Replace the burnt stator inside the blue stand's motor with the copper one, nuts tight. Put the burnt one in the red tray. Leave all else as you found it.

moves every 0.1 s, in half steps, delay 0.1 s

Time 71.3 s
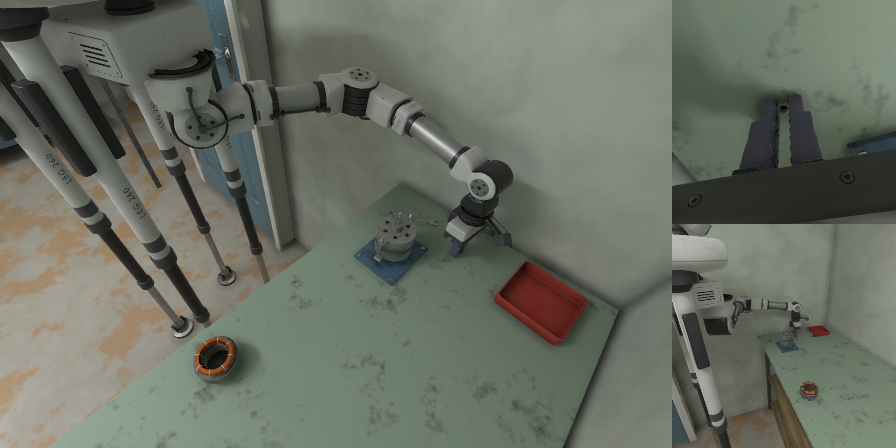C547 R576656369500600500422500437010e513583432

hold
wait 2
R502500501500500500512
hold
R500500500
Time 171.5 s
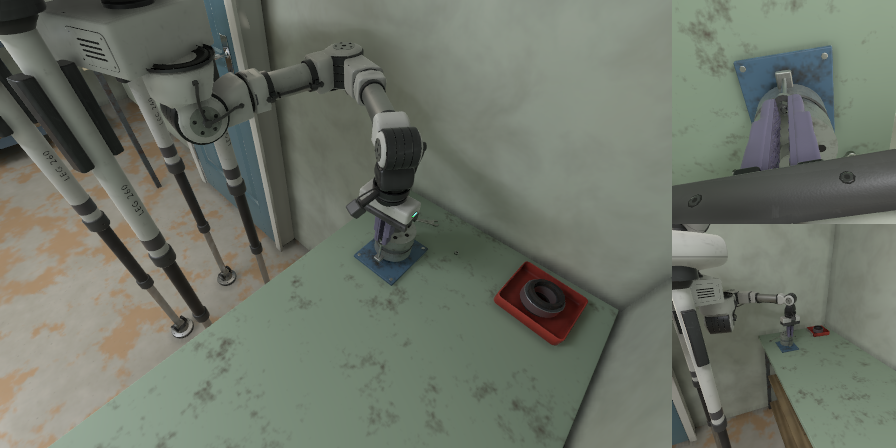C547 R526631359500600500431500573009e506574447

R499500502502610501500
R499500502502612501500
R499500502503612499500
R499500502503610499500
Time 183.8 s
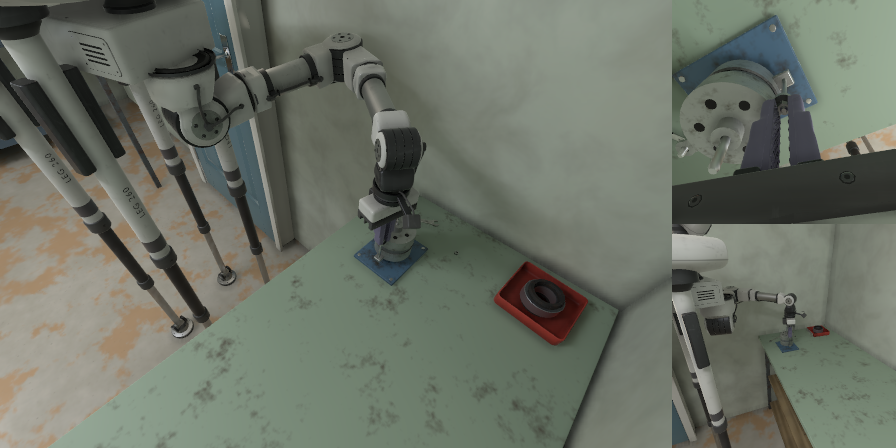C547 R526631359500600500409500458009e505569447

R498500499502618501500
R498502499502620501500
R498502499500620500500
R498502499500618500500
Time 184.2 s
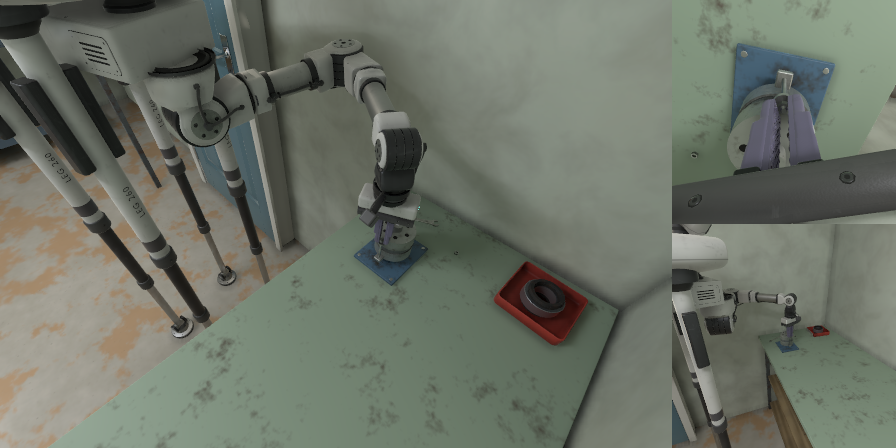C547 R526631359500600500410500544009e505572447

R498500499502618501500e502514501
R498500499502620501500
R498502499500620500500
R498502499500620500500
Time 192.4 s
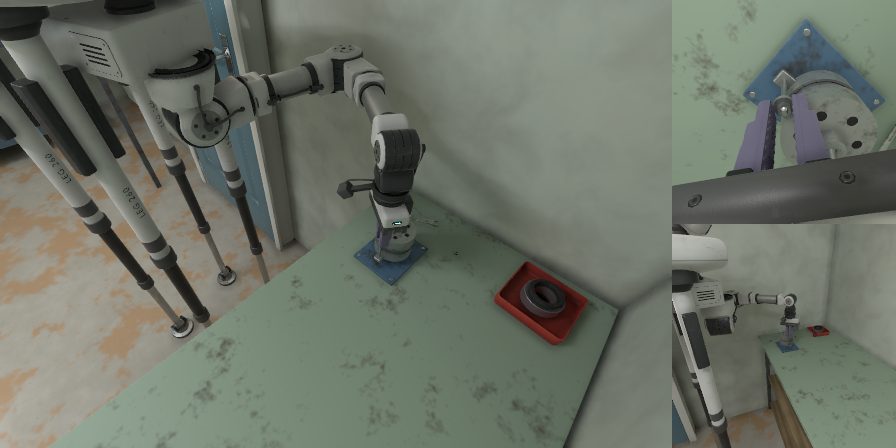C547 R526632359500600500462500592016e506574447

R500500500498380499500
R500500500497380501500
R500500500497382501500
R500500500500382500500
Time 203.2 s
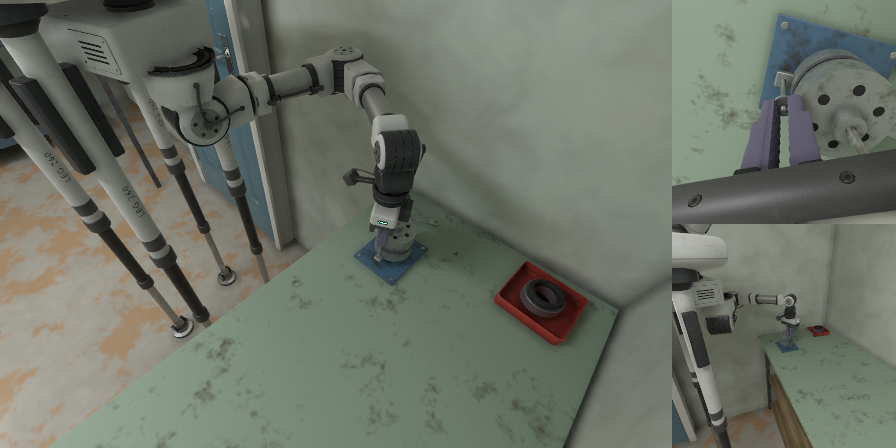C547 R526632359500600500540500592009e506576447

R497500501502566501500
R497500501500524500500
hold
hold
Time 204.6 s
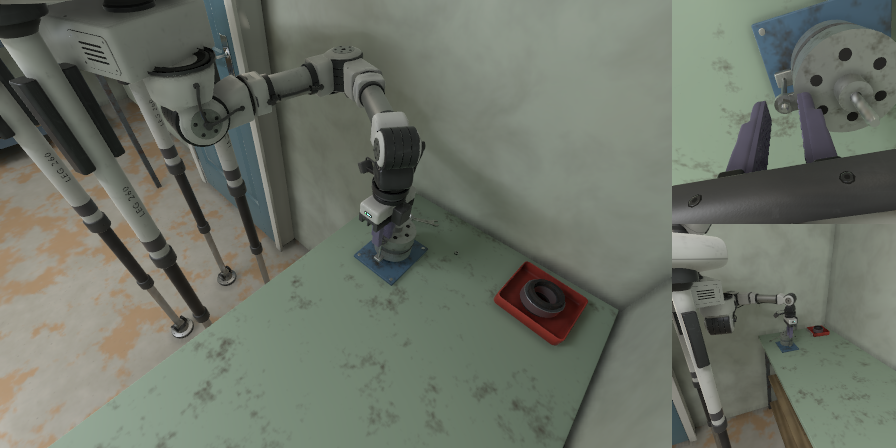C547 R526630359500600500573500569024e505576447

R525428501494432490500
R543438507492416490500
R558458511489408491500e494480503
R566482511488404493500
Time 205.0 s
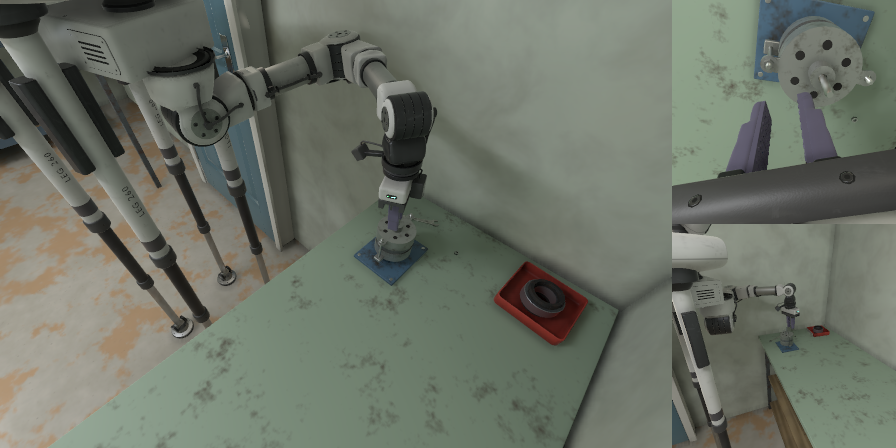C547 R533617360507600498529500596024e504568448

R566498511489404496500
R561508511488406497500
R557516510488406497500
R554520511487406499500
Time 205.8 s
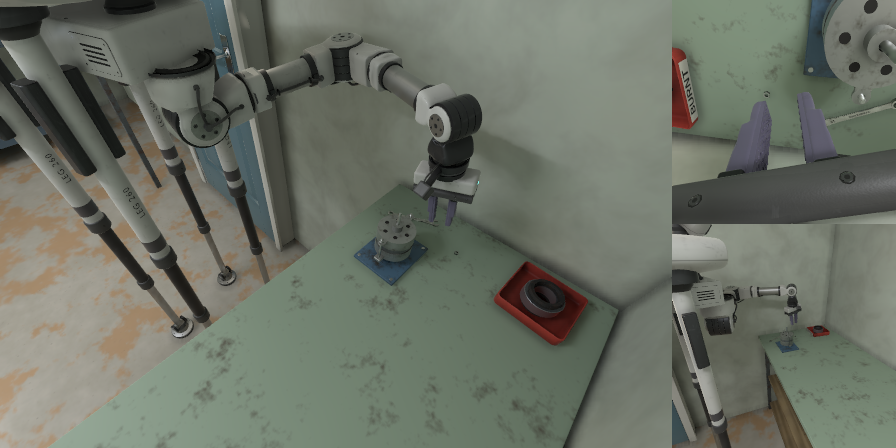C547 R558622365514599496409514539024e506569446

R543536509490404506500e512524484
R541540510489404507500
R542544508490406508500
R542550508492406509500
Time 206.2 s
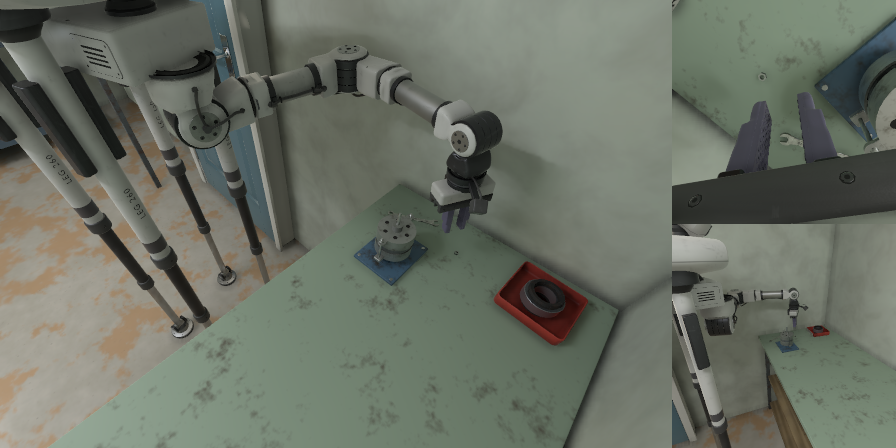C547 R567630367510599497406509468024e508574442

R537558508494406510500
R532566509497410510500
R524572507498420511500
R514560504500446507500
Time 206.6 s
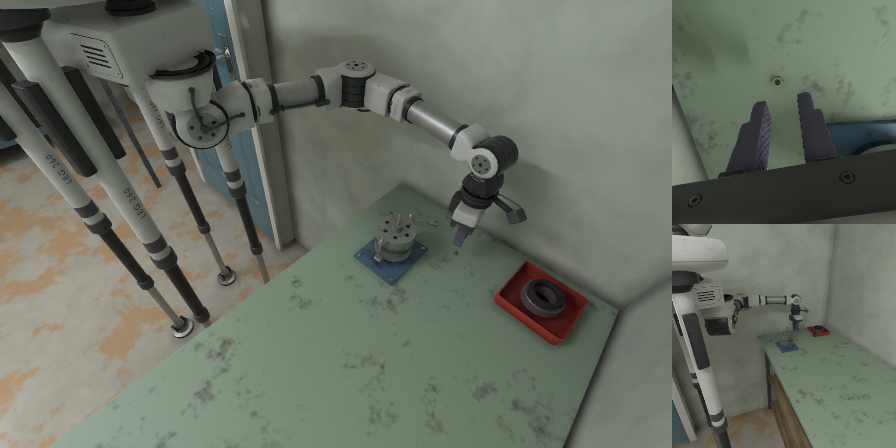C547 R575644369503600499447501415024e512580436

R504542500501474503500
R500520500500490500500
R500506500500498500500
hold
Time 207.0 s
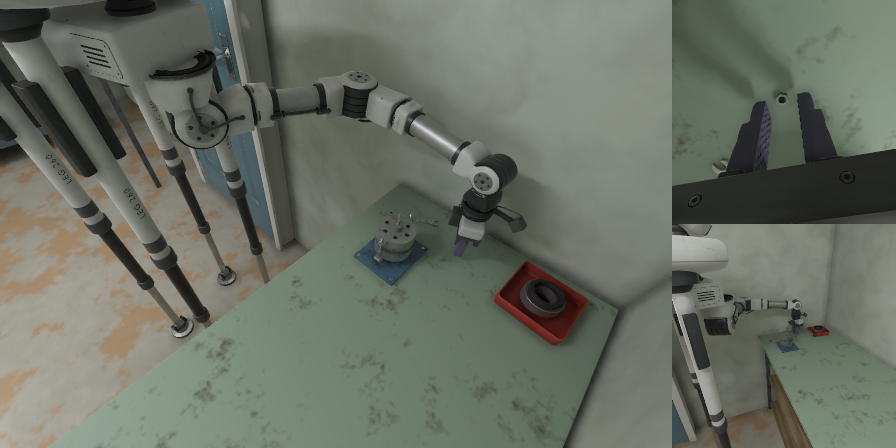C547 R576652369500600500465499406024e513585433

hold
R500498500500500500497
R499502502500502500500
R502506501
R502508501501502498500
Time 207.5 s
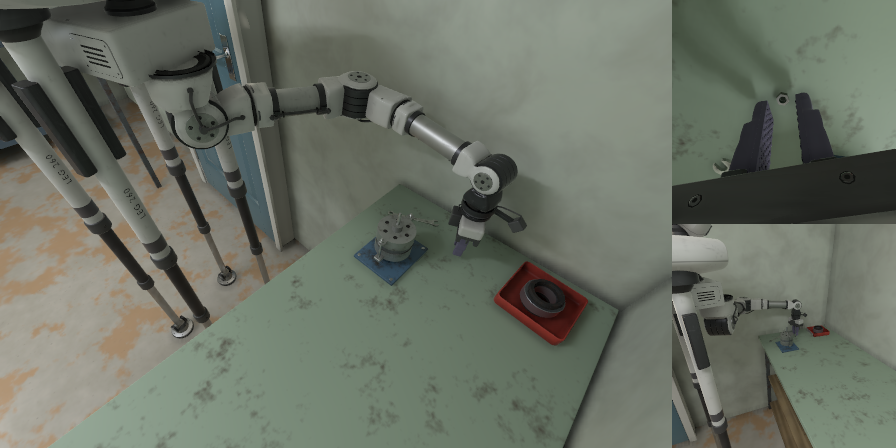C547 R576652369500600500464499407021e513585433

R500506500501502498500
R500506500500502500500
R500508500
R500510500
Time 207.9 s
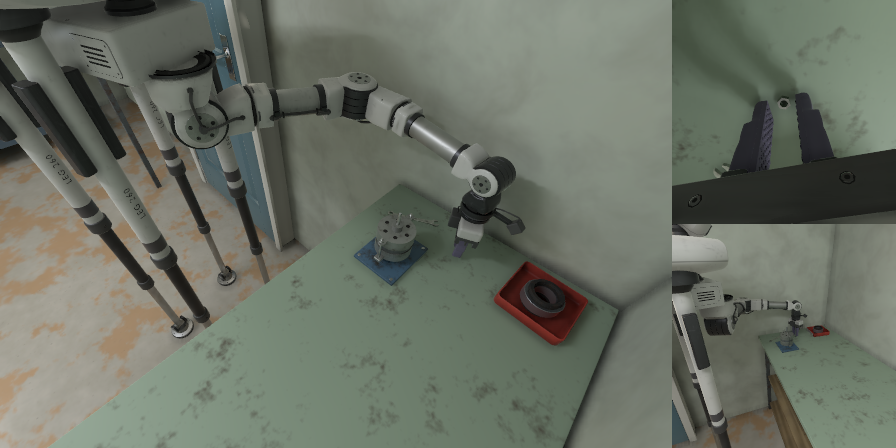C547 R576653369500600500463500407021e513586433

R500510500
R500510500
R500510500
R500510500
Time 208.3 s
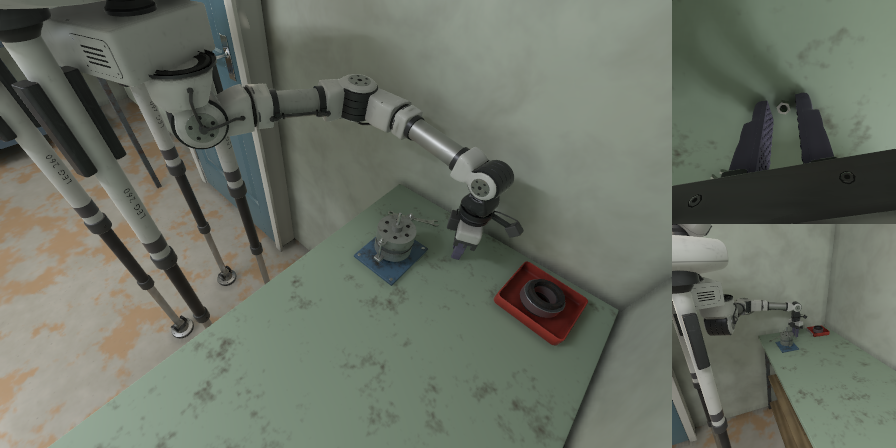C547 R576656369500600500463500407021e513587432

R500500500
hold
hold
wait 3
R502500501500494500487
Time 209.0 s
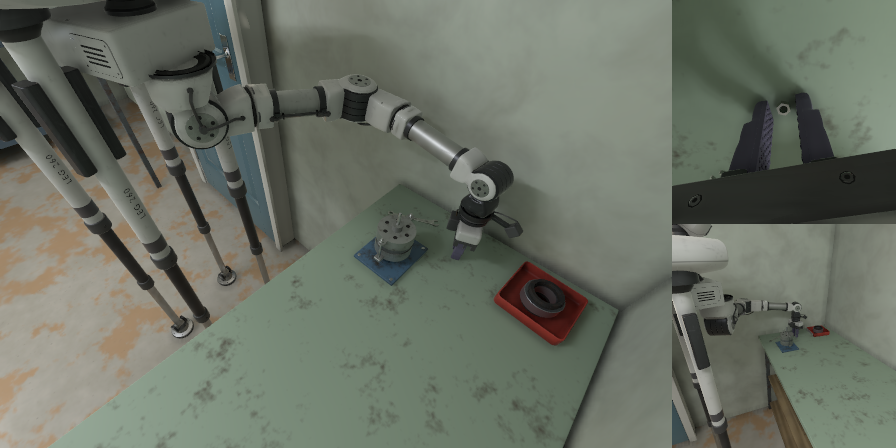C547 R576656369500600500463500407021e513587432

R503500499500488500500
hold
hold
hold
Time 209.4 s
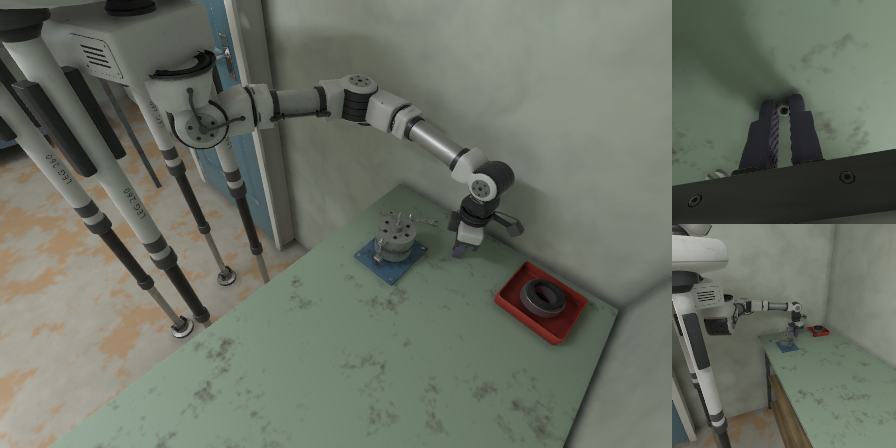C547 R576656369500600500468500405009e513587432

hold
R500500500500500500497
R500498500
R499488502500494500500
R495472501500486500500
R484456504500462500500
R470444508500438500500
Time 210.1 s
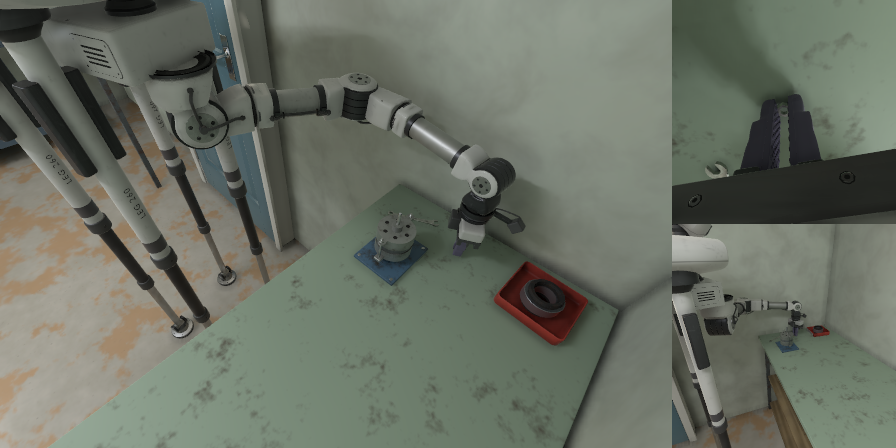C547 R576653369500600500473500404009e513585433

R461442512500422500500
R458448512500414500500
R459454511498410499500
R459458511497410501500
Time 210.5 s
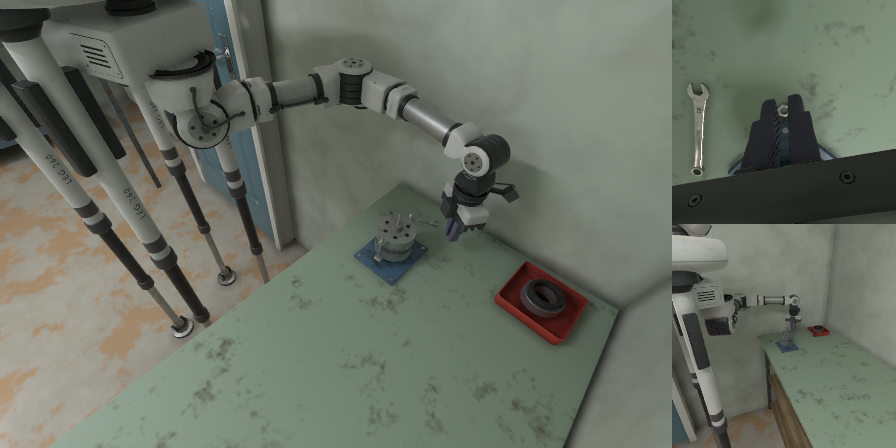C547 R568641371500600501527500404009e510579439

R456460511499410502500
R455462513499410502500
R452462514499410502500
R450462514500412500500e477482531
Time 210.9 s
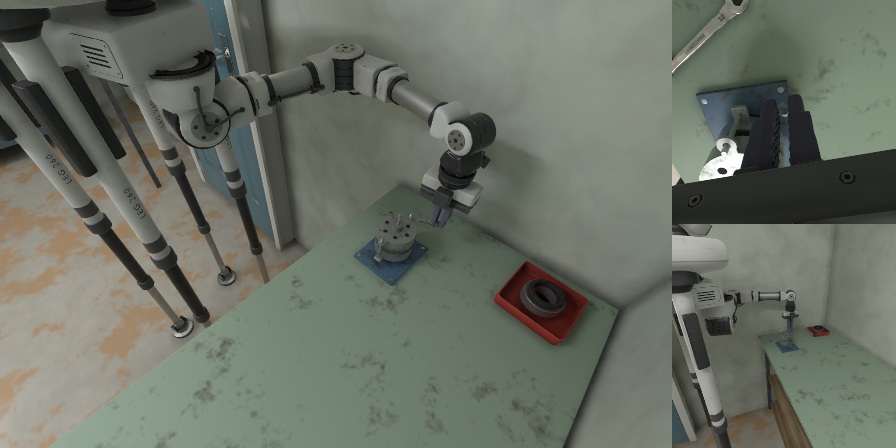C547 R559632374500600500581500442009e506573446

R442470515500418500500e472482535
R441482517499428502500
R462502513499454502500
R485518505500480500500
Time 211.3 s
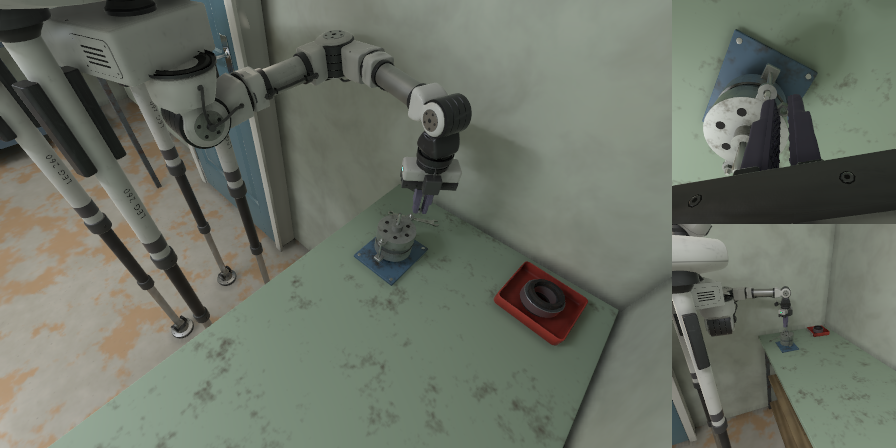C547 R545625378500600500600500503009e499569455

R498518499500494500500
hold
R500500500
hold
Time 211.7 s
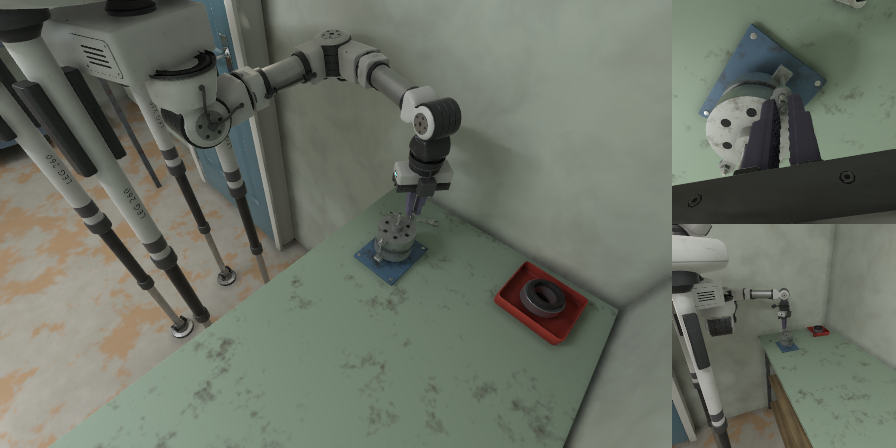C547 R545628378500600500600500508009e499570455

hold
R500502500
R499506502500498500500
R499510502
R500510500
R500510500
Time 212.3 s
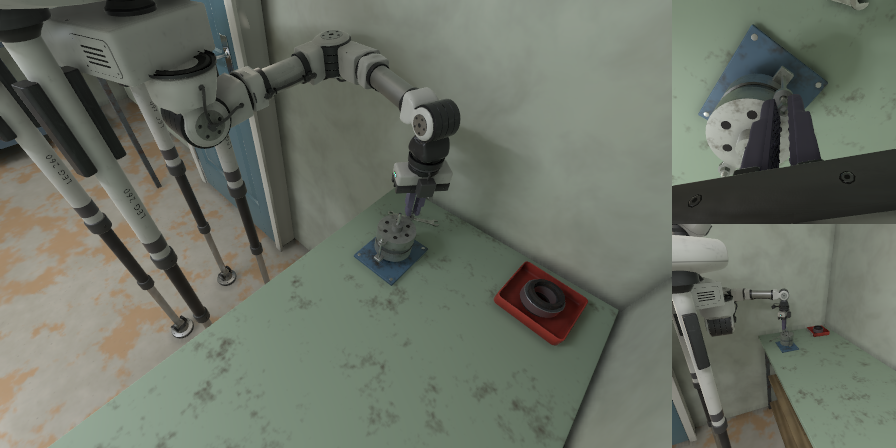C547 R545629378500600500600500509009e499570455

R500500500
hold
hold
hold
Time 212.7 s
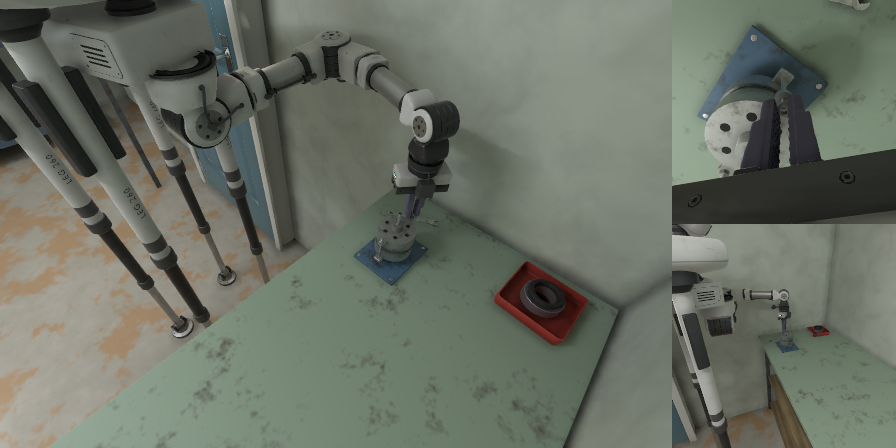C547 R545630378500600500600500509009e499570455

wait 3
R500502500
R500504500
hold
R500506500
hold
hold
R499500497
R499502497
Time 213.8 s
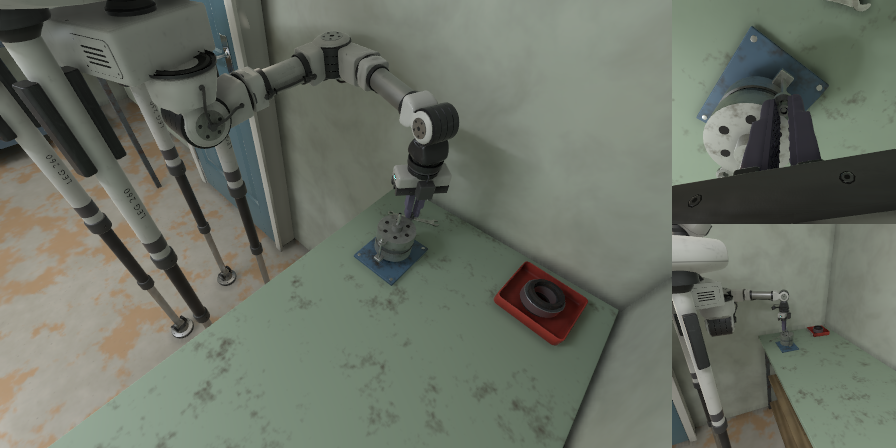C547 R545631378500600500600500509009e499571455

R501504498
R500504500
R500506500
hold
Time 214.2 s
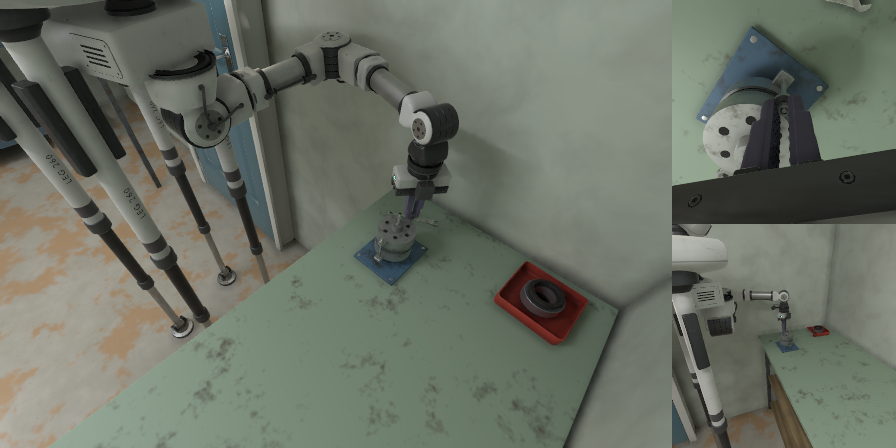C547 R545631378500600500600500509009e499571455

hold
R500508500502500501500
R500506500
hold
hold
R500504500
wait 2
R501506498
hold
R498504499
hold
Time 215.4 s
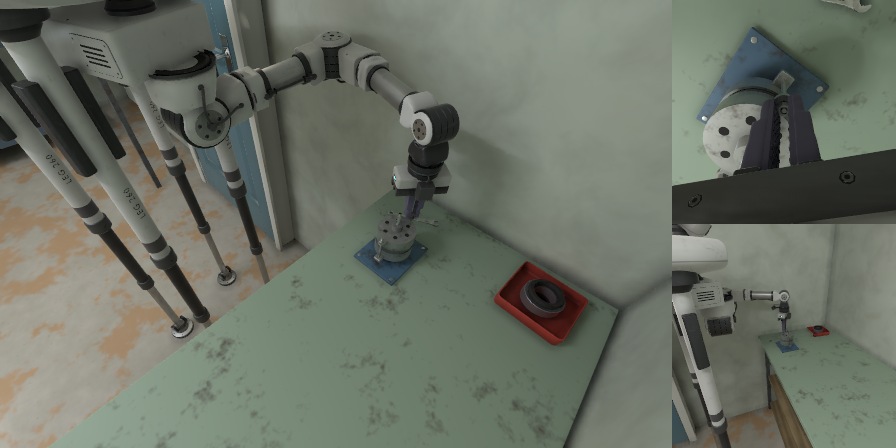C547 R545631378500600501600500509009e499571455

R497506501
hold
R499504502
R498504503
R501506503
hold
R502504504
R503504502
R504506500
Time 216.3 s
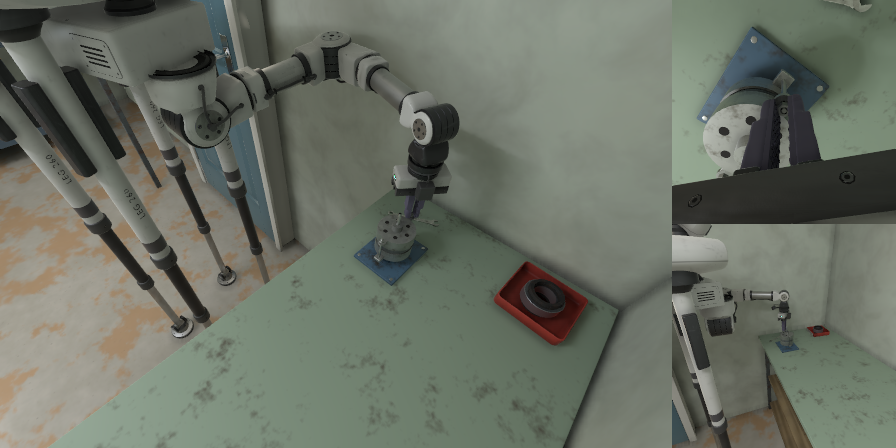C547 R545631378500600501600500509009e499571455

R504506500500500500500
R504504498
hold
R504506498
R503506495
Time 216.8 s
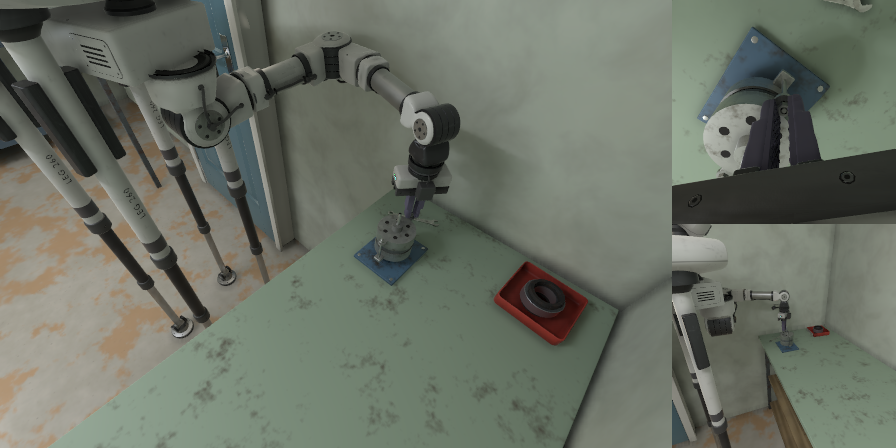C547 R545631378499600501600501509009e499571455

R501506494
R499504495
R501502498500500500500
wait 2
R501502498
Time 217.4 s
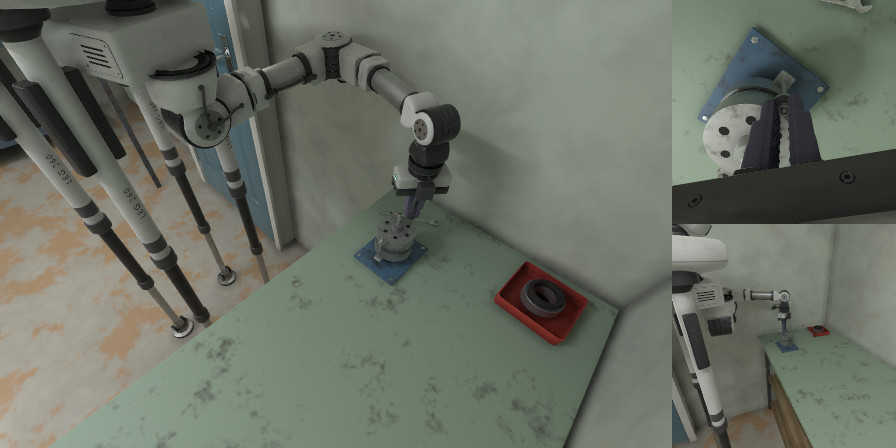C547 R545631378499600501600501509009e499571455

hold
R501502498500504500500
R501502498500524500500
R501502498500548500500
R501502498500580500500
R501502498500606500500
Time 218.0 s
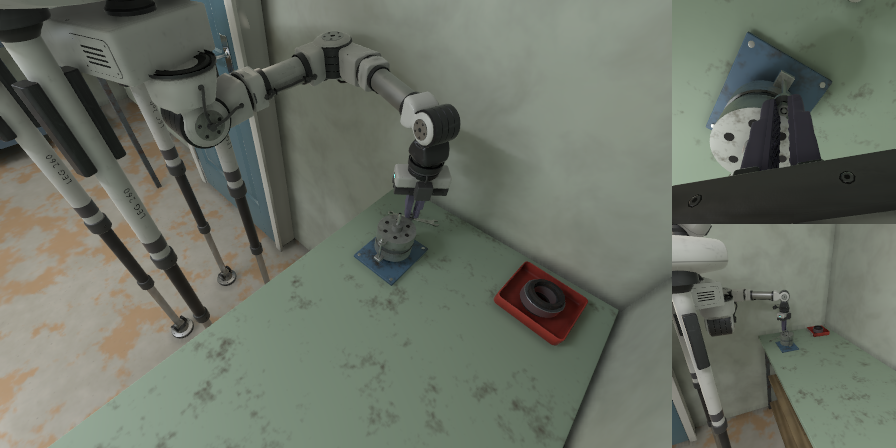C547 R545631378499600502600501492009e499571455

R501502498500616500500e501516503
R501502498502618501500
R501502498502618501500
R501502498500618500500
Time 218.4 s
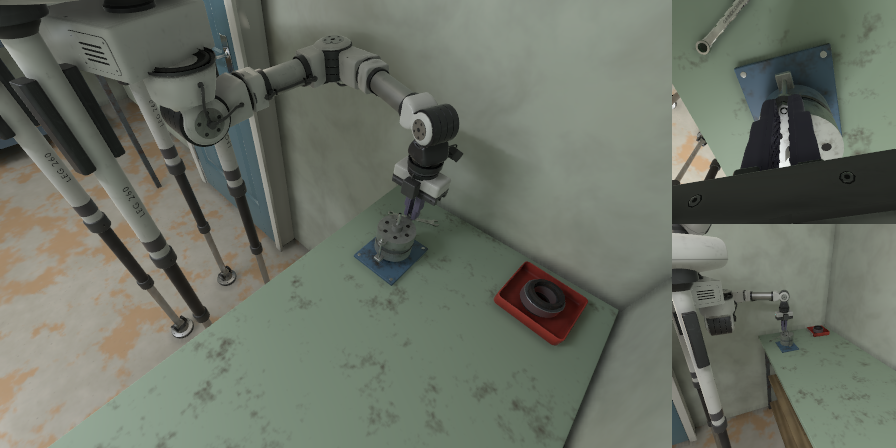C547 R545631378500600502561501421009e499573455

R501502498500616500500e499514502
R501502498500616500500
R501502498500618500500
R501502498500618500500
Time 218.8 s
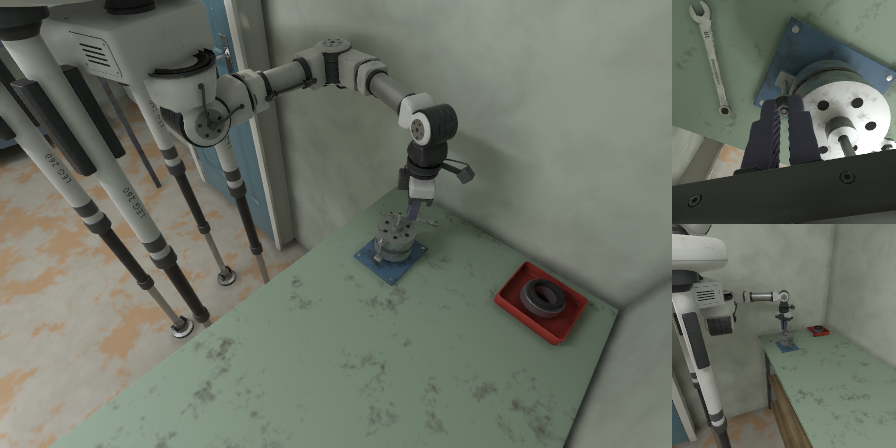C547 R545631378501600501478501402009e499575456

R501502498500616500500
R501502498502616501500e499510502
R501502498503616499500
R501502498500616500500
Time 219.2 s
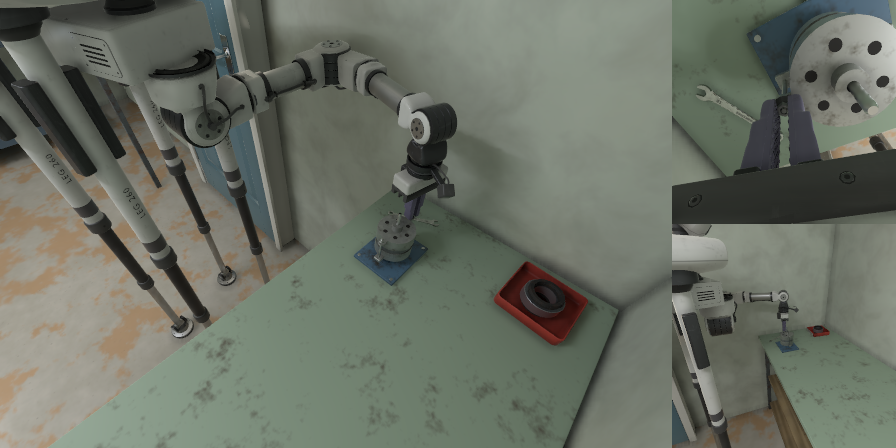C547 R545631378501600499406501465009e499576456

R501502498500618500500
R501502498500618500500
R501502498500616500500
R501502498501616498500
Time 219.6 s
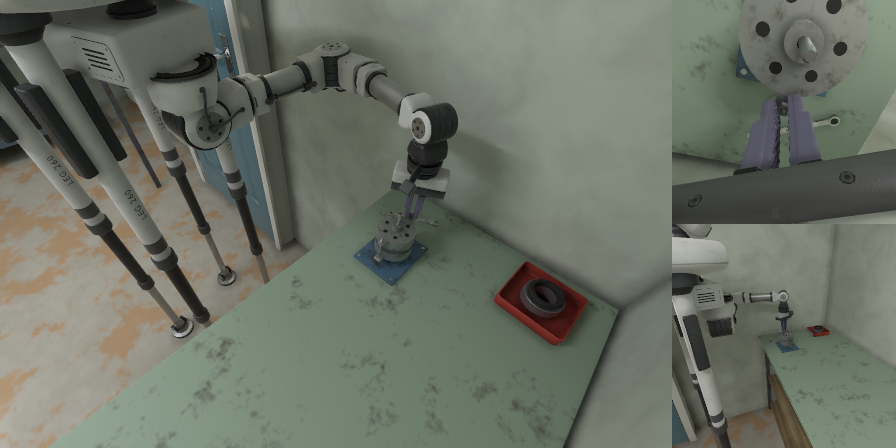C547 R545631378500600498414501551009e499577456

R501502498501618498500e504514498
R501502498500618500500
R501502498500616500500
R501502498500616500500
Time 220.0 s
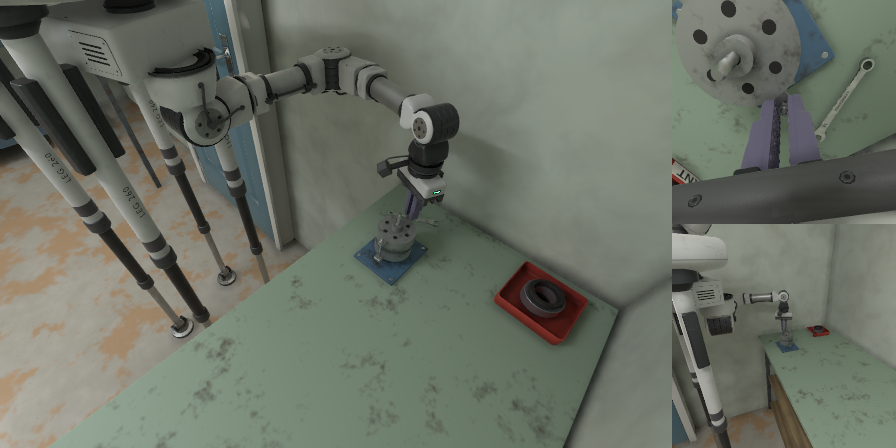C547 R545631378499600499484501599009e499579456

R501502498502618501500
R501502498501610498500e505510496
R501502498500568500500
R501502498500524500500
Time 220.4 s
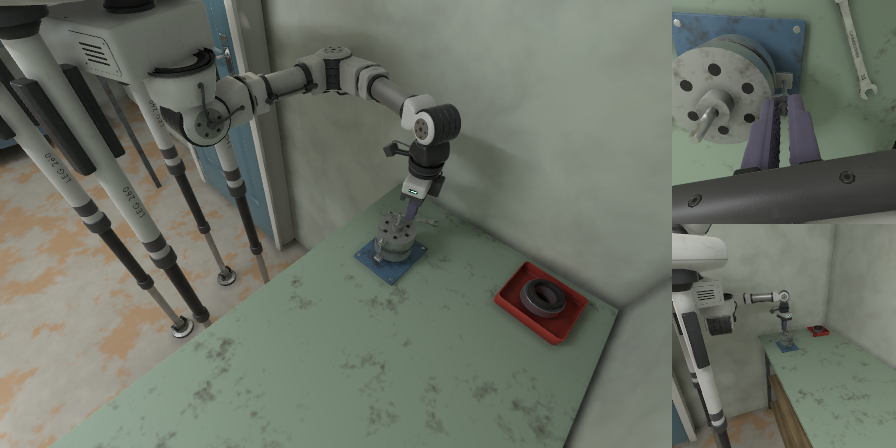C547 R545631378498600500556501583009e500579455

hold
hold
R501502498500498500507
R501502498500488500500
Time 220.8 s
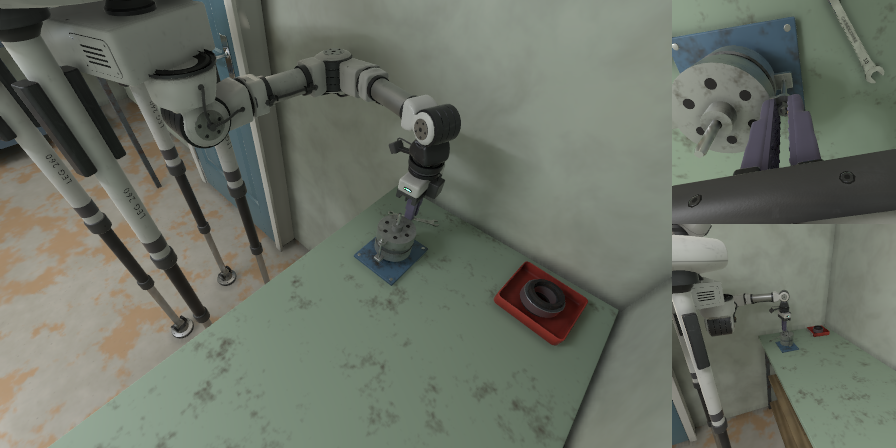C547 R545631378498600501565501576009e500580455

R501502498498448499500
R501502498498404499500
R501502498498382499500
R501500498498380499500
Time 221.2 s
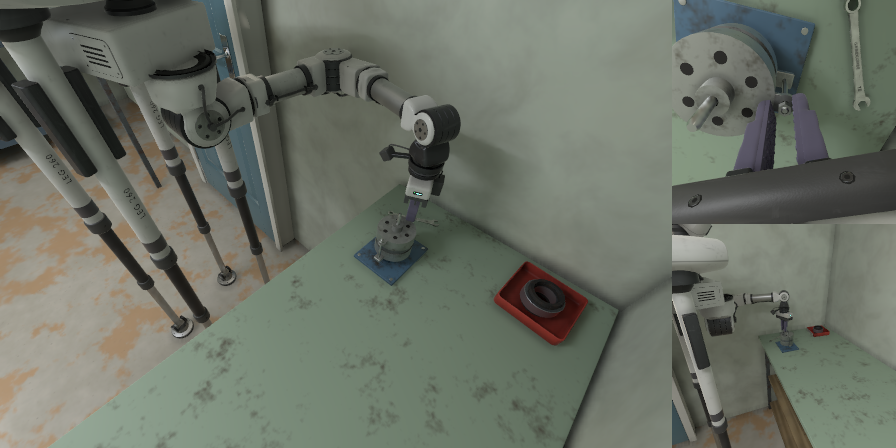C547 R545631378499600500521501598016e499580455

R500498500498382499500
R500500500499382502500
R500500500499380502500
R500500500498380499500
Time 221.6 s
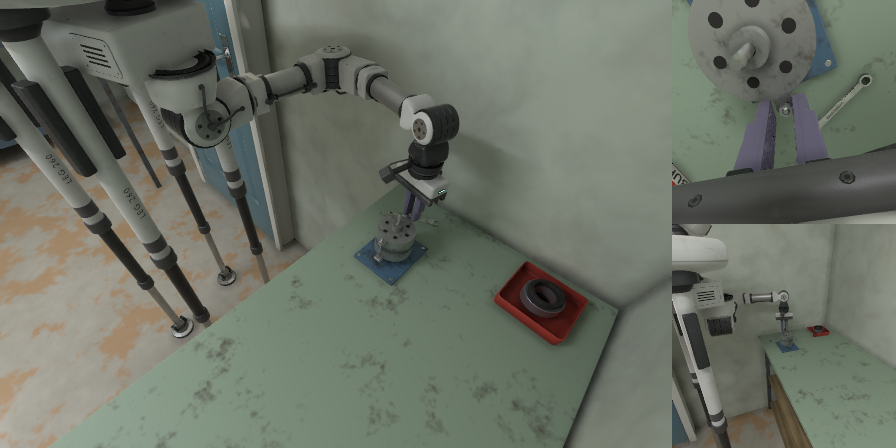C547 R545631378499600499428500570016e499578456

R500500500498380499500
R502500501500382500500e499498502
R502500501500382500500
R500500500498380499500
